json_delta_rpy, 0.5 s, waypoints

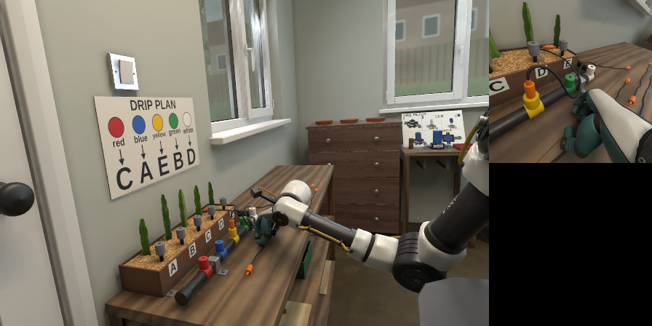R 610 -402 0, 36 25 -90, 58 -81 1, 14, tips 17 26 107, 17 68 109, 6 43 75, -10 40 66, -21 39 60. Base. Camera 219 345 409, 47 -86 -18, -88 -47 -8

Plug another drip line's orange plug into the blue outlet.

{"arm": {"position": {"x": -12.2, "y": -2.0, "z": 10.1}, "rotation": {"roll": 0.8, "pitch": -0.4, "yaw": 25.9}, "grip": 0.14, "index": {"index_x": -1.0, "index_y": 0.0, "index_z": -1.0}, "middle": {"middle_x": 1.0, "middle_y": 0.0, "middle_z": 0.0}, "little": {"little_x": 0.3, "little_y": 0.0, "little_z": 0.1}}, "base": {"forward": -0.1, "left": 0.1, "turn_left": 0.0}}
